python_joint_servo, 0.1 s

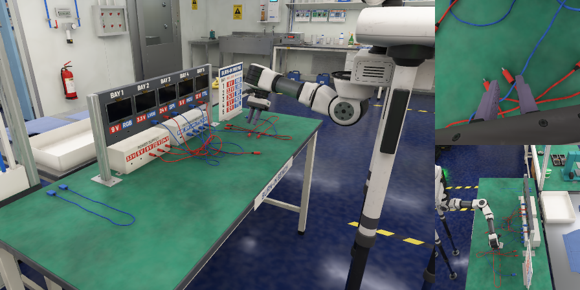R joints 8 101 107 78 -93 -103 -157, 697 -324 73, 14 47 -87, 96 -28 0, 26. Torso joints 612. Base. Camera 165 1074 587, 42 -82 -39, -89 -46 -1
arm.servo_j([0.143, 1.756, 1.871, 1.361, -1.619, -1.790, -2.736])
arm.gripper.move(0.026)
torso.move(0.612)
base.move(0.000, 0.000, 0.000)

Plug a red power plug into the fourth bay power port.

arm.servo_j([0.142, 1.714, 1.883, 1.325, -1.623, -1.788, -2.808])
